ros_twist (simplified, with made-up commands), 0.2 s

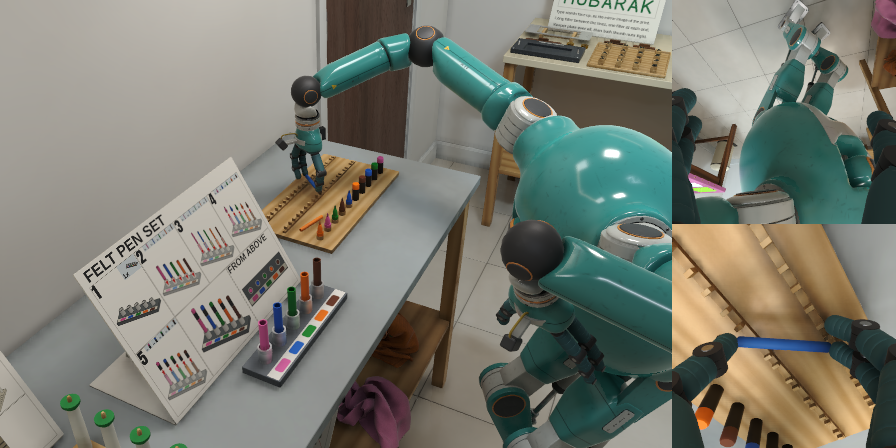R 534 -459 52, -1 0 -100, 42 -91 0, 69, tips 0 -45 145, 12 39 146, -12 44 146. L 248 320 210, -34 -24 -91, 60 -80 -1, 126, tips 0 75 145, 12 -74 147, -12 -74 147. Base. Camera 628 976 888, -9 -82 -56, -99 11 0

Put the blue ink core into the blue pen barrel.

right_twist: {linear: {x: 0.037, y: 0.056, z: 0.000}, angular: {x: -0.01, y: 0.00, z: 1.00}}
right_gripper: {position: 0.054}
right_thumb: {thumb_x: 0.000, thumb_y: 0.000, thumb_z: 0.000}
right_index: {index_x: 0.000, index_y: 0.000, index_z: 0.000}
right_middle: {middle_x: 0.000, middle_y: 0.000, middle_z: 0.000}
left_twist: {linear: {x: 0.000, y: 0.000, z: 0.000}, angular: {x: 0.00, y: 0.00, z: 0.00}}
left_gripper: {position: 0.126}
left_thumb: {thumb_x: 0.000, thumb_y: 0.000, thumb_z: 0.000}
left_index: {index_x: 0.000, index_y: 0.000, index_z: 0.000}
left_middle: {middle_x: 0.000, middle_y: 0.000, middle_z: 0.000}
cmd_vel: {linear: {x: 0.000, y: 0.000}, angular: {z: 0.00}}
